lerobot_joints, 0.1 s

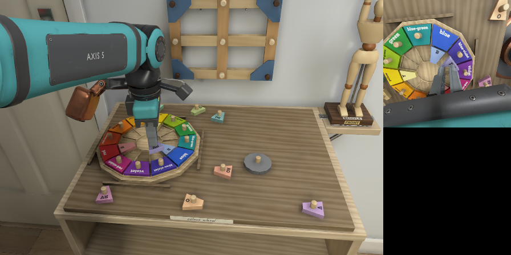R joints 6 -2 112 0 71 -109, 611 -58 91, -1 0 -100, -97 -23 1, 11. Camera 81 -276 541, 78 18 -60, 20 -98 -4
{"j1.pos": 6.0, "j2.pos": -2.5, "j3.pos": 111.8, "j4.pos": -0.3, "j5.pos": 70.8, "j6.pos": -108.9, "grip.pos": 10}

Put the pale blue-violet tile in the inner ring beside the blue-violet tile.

{"j1.pos": 5.7, "j2.pos": -2.1, "j3.pos": 111.6, "j4.pos": -0.2, "j5.pos": 70.1, "j6.pos": -108.8, "grip.pos": 0}
